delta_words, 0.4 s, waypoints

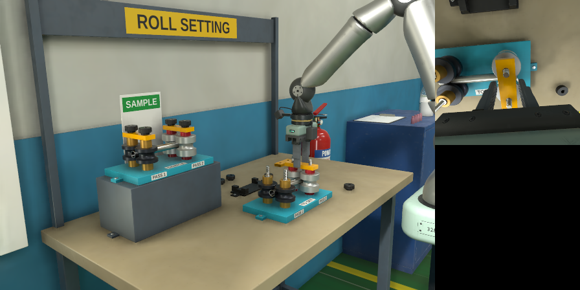R 252 305 1173, 0 100 0, 67 0 74, 40. Base. Camera 1272, -1 20 98, 100 3 0

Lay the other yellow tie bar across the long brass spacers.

R up 50 away 20 cw 5 B500500500
